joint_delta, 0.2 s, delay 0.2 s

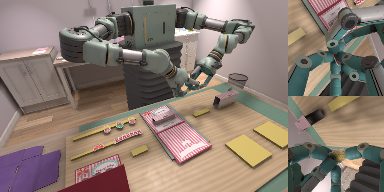R joints 88 43 -108 119 -98 35 35, 426 -24 120, 4 70 -71, -89 -30 -35, 30, tips 0 -24 132, 21 12 132, -19 11 132. L joints 76 38 -89 115 -101 52 -37, 427 -13 131, -3 -71 -70, -4 -70 71, 2, tips 0 9 145, 8 -5 146, -7 -5 145. Torso joints 383. Base. Camera 850 -472 459, -76 37 -53, 47 88 -6

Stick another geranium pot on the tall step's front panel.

R499500500499500500500503t500498500i501501500m498501500 L500500500500500500500498t500499499i497503498m502503499 B500500500
